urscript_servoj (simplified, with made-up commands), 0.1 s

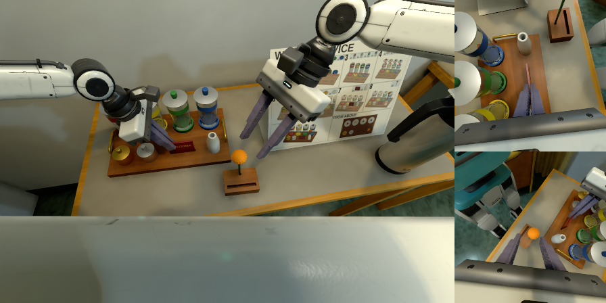R joints 90 40 -93 106 114 -73 -63, 373 -62 183, -26 39 -88, 82 57 0, 52. L joints 95 50 -118 107 96 -50 -30, 441 172 67, 4 -31 -95, -99 -14 0, 5. Torso joints 384. Base. Head 0 60. Camera 137 0 556, 50 0 -87, 0 -100 0
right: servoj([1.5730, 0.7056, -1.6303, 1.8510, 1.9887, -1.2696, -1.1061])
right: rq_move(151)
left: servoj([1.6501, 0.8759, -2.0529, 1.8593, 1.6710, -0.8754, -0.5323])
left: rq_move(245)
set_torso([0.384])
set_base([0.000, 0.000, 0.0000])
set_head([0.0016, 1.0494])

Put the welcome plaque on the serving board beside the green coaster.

left: servoj([1.6256, 0.8690, -2.0570, 1.8459, 1.6549, -0.8551, -0.5338])
left: rq_move(255)
set_base([0.000, 0.000, 0.0001])
